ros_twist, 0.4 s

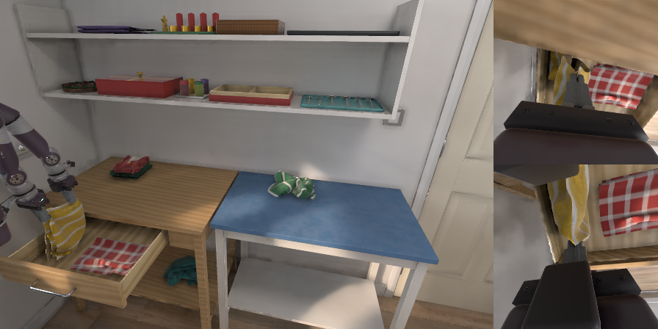R 327 66 887, 23 8 -97, 21 -98 -3, 3. L 460 88 885, 14 2 -99, 21 -98 1, 2. Base. Camera -173 -1015 1537, 84 35 -42, 40 -92 1

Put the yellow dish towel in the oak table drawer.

right_twist: {linear: {x: 0.017, y: -0.094, z: -0.074}, angular: {x: -0.02, y: 0.01, z: 0.00}}
right_gripper: {position: 0.000}
left_twist: {linear: {x: 0.016, y: -0.092, z: -0.076}, angular: {x: 0.00, y: 0.00, z: 0.00}}
left_gripper: {position: 0.000}
cmd_vel: {linear: {x: 0.000, y: 0.000}, angular: {z: 0.000}}
